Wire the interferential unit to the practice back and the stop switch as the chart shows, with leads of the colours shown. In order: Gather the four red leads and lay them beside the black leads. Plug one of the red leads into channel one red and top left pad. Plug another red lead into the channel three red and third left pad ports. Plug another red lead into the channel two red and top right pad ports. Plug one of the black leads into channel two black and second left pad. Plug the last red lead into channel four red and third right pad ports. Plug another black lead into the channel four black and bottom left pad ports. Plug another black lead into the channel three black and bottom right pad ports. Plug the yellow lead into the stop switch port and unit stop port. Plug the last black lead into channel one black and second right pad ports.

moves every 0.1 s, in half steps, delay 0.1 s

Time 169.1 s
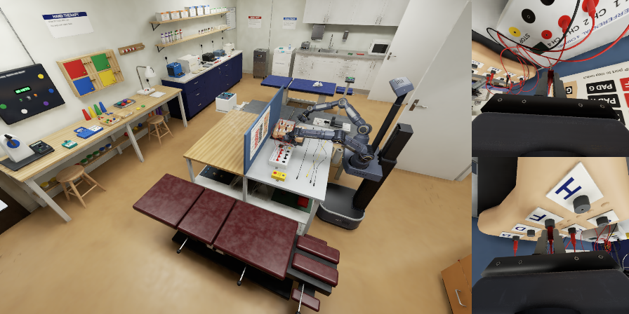C540 R662793730435572476535500406011e770722719 L609770627475578558406496465010e695717561

L510428417475522498500
L518452403475522498500
L526476393475520500500
L528492387475522500500
L524502384475522498500
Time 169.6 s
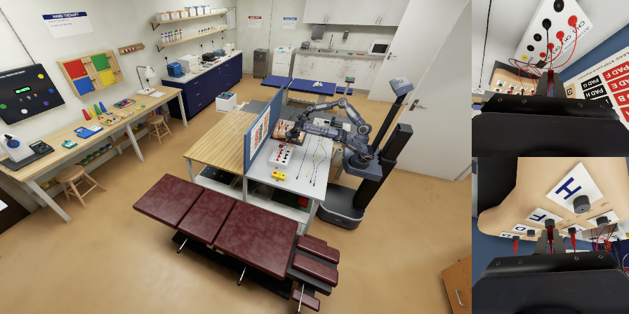C540 R662793730435572476535500406011e770722719 L612757602485590542401490486010e697715561

L521510383475522498500
L521514383475522500500
L524526392475522500500
L526542399473522498500
L524566417473520498500
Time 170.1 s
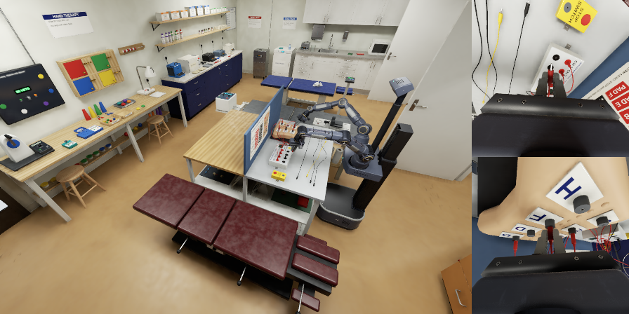C540 R662793730435572476535500406011e770722719 L618762571492597522401490510010e700712551

L523588440475520500500
L518600464475522500500
L514604481475522500500
L514606488477522501500
L514602490477520501500
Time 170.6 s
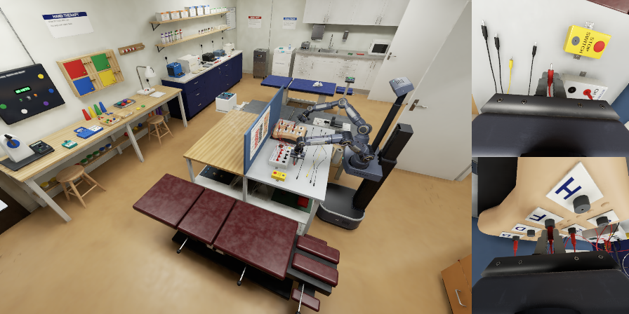C540 R662793730435572476535500406011e769722719 L622788559495600499405496532010e701712548

L509602492481514500500
L505592497489510501500
L505578497
L504564499
L503540499
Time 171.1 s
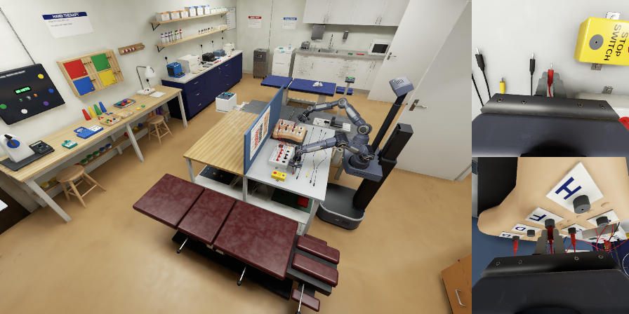C540 R662793730435572476535500406011e770722719 L624814557495599488409500542010e696718550

L503522499
hold
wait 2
L502498501500500500510
L502498501500500500504
hold
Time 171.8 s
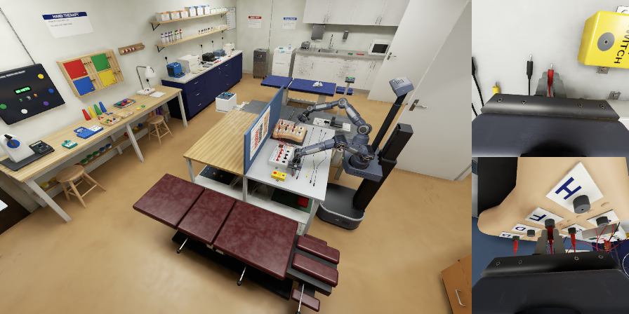C540 R662793730435572476535500406011e770722719 L624818557494599488409500542010e694721551

hold
hold
hold
L503500499
L503506499
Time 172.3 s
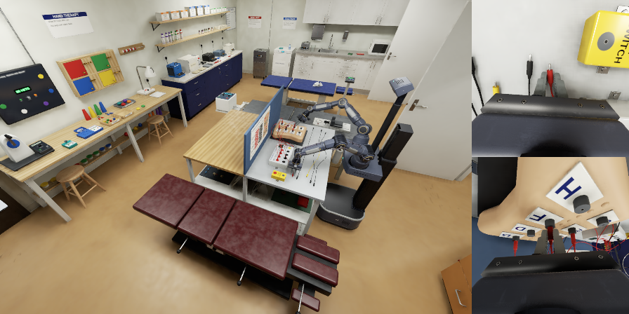C540 R662793730435572476535500406011e770722719 L624818557494599488409500542014e694721551

L503506499492500504500
L502502501479500508500
L501496503470500514500
L502496501468500515500
L503494499469500513500
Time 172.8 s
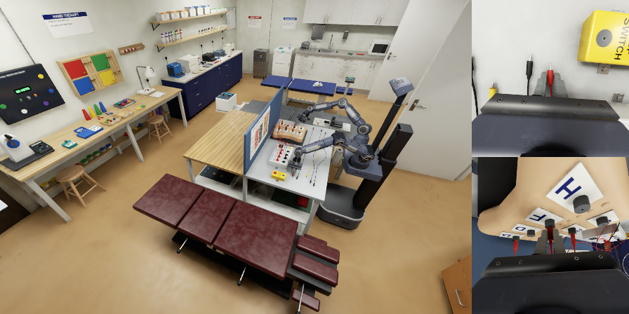C540 R662793730435572476535500406011e769722719 L624819557487595472409500542014e694719557

L502496501470500514500
L502496501470500516500
L502496501468500515500e500508559
L502496501469500513500
L503496499469500513500
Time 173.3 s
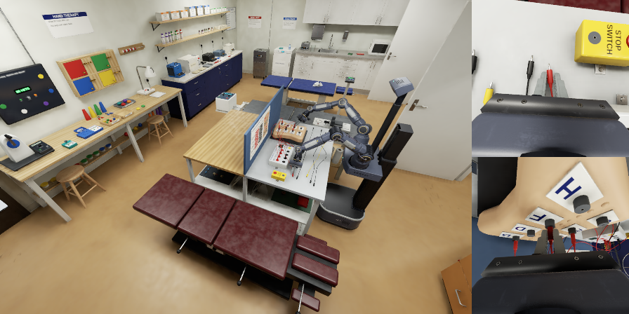C540 R662793730435572476535500406011e769722719 L624818558475581446409500542014e695718573

L503496499475500511500
L502498501
L503500499497500501500
hold
L502498501500500500486
